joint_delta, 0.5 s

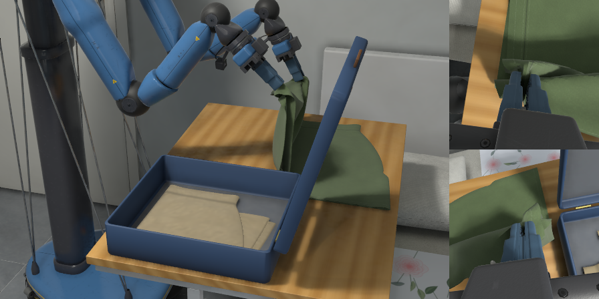R joints -8 20 122 -8 -96 6, 621 -168 287, 72 -3 -69, -4 -100 0, 4. L joints -3 20 107 -1 -99 2, 618 192 173, 47 0 -88, 0 -100 0, 10. Torso joints 677. Base. Camera 915 -1672 886, -25 85 -46, 96 27 -1

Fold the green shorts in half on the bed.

R508554394493549514502 L506541431505529491496 B500500500
